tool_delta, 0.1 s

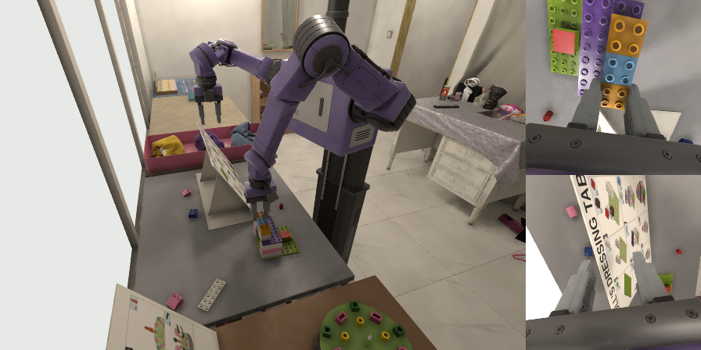R -191 324 909, 0 100 0, 95 0 30, 47. L -8 559 652, 0 100 0, -97 0 -24, 30. Base. Camera 667, 0 53 85, 100 0 0

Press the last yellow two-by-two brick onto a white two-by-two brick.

R500500500500500500500 L500500500500500500490 B500500500
